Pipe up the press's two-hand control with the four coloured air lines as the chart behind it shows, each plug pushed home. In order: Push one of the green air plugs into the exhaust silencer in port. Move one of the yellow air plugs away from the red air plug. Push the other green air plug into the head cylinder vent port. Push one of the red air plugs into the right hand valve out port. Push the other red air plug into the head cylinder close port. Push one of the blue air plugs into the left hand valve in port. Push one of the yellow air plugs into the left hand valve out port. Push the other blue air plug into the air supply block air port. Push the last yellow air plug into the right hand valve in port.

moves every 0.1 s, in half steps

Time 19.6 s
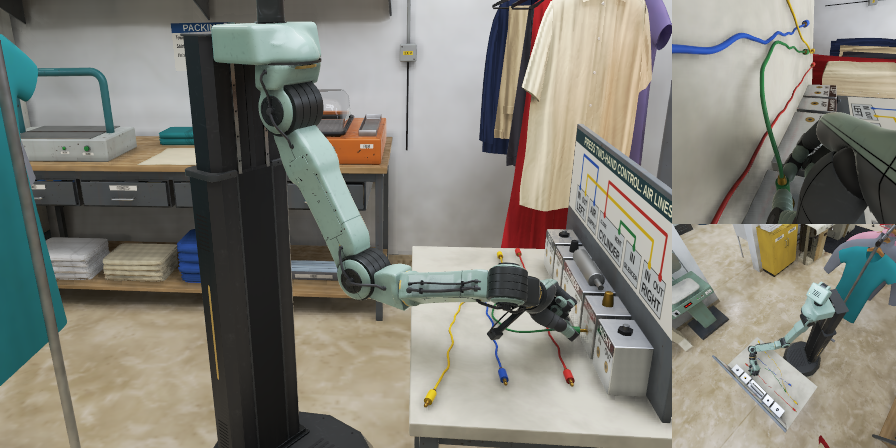C520 R618667536578562491511500599003t523540629i525569631m508554576r487552567e508644565

R514498499
R512498498
R510500498t502512495i502489494
Rt502514494i502487493
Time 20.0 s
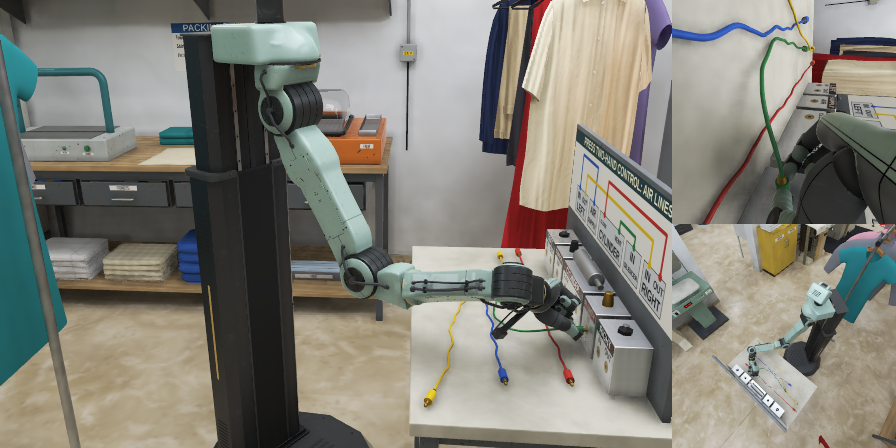C520 R619667536578562491511500599002t523540629i525569631m508554576r487552567e509643564

Rt502516492i502485491
Rt502517491i502483490
Rt502519490i503482489
R502500498t502520489i503481488
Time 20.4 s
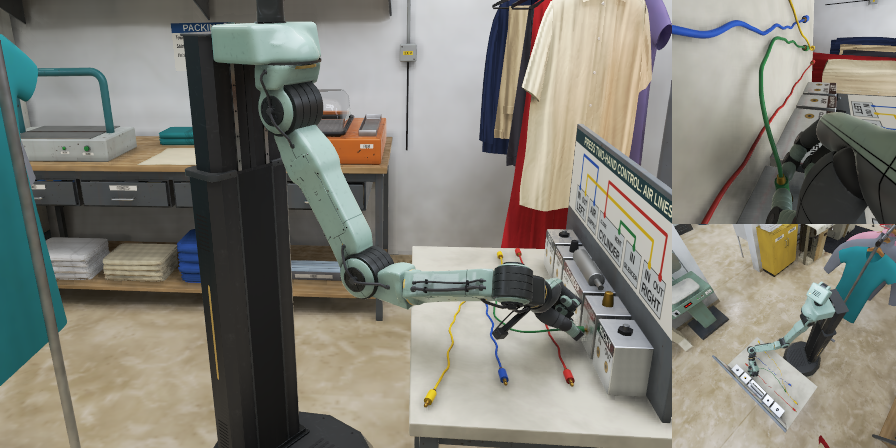C520 R620667536578562491511500599002t523540629i527569631m508554576r487552567e510643564

Rt502517491i501483490m500500499
R504500499t502518491
R508500498t503521489i503480487
R511500496t503522488i504479487
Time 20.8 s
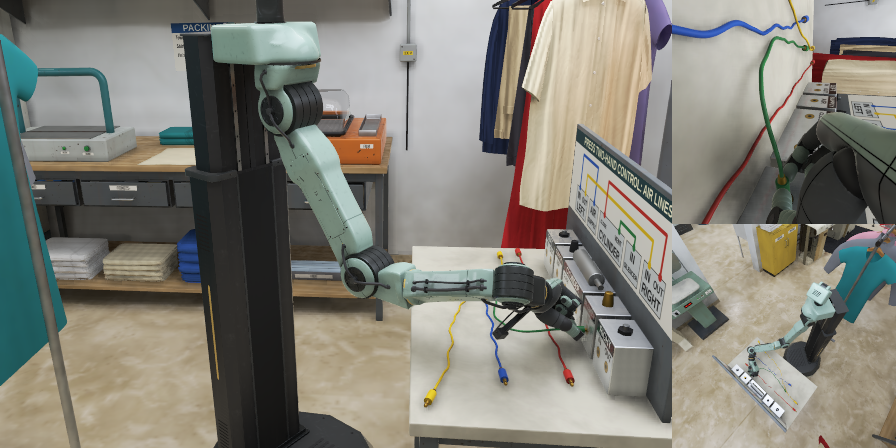C520 R620667536578562491511500599002t523540629i524569631m508554575r487552567e510643564

R515500495500500500500
R517500494
R519500494m500500501
R521500494
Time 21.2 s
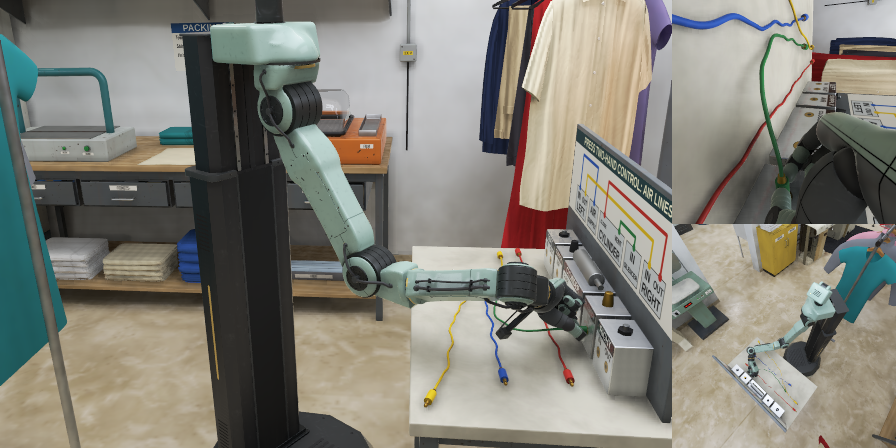C520 R622667536578563491511500599002t524540629i524569631m508554576r487552567e511642563

R517500492
R517500492
hold
hold
R509502494
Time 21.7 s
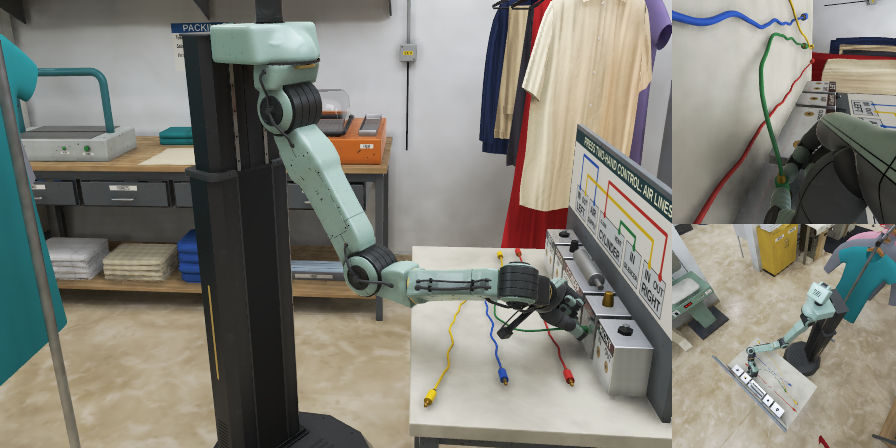C520 R622667536577563491511500599002t525540628i524569631m508554576r487552567e512642563

R504502497
R500502498
R496502499
R494502499
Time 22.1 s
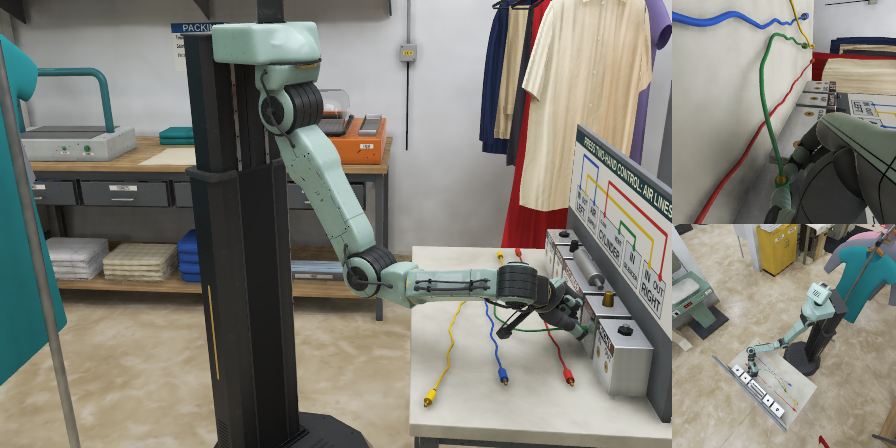C520 R621667536578562491511500599002t525540629i524569632m508554576r487552567e511642563

R496502499
hold
hold
R498502498t500511494i502488493
R500502498t500499500i500499500
